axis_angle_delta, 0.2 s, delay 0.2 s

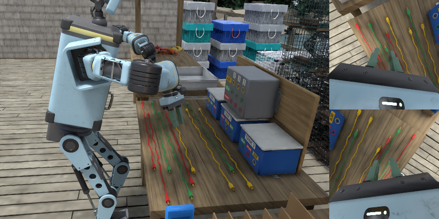R 371 -324 244, 24 -29 -93, -75 -66 1, 30. L 374 349 250, 25 28 -93, 75 -66 0, 30. Base. Camera 101 -1344 738, 18 91 -38, 98 -19 3

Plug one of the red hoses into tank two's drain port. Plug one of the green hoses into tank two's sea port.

right position: -0.1 0.0 0.0; rotation: -0.01 -0.98 -0.20 0.1
left position: -0.2 0.0 0.1; rotation: 0.16 -0.98 -0.09 0.1
base: 8.2 1.4 -2.4
